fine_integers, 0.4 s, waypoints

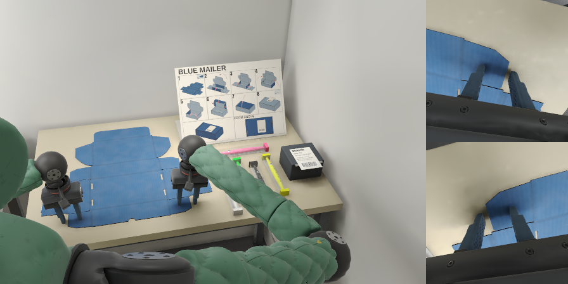R 762 -247 865, -2 9 -100, -24 97 10, 41. L 674 107 865, 2 -10 -100, -24 97 -10, 40. Base. Camera -293 -334 1880, 81 1 -59, 2 -100 2
76216,-24740,86490,3746,-31038,-1491,4123,67399,10718,86493,-3755,31037,-1542,4018,0,0,0

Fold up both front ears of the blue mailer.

75995,-23659,86762,3764,-31022,-1635,4052,67699,9756,86796,-3772,31026,-1660,3974,5,4,0
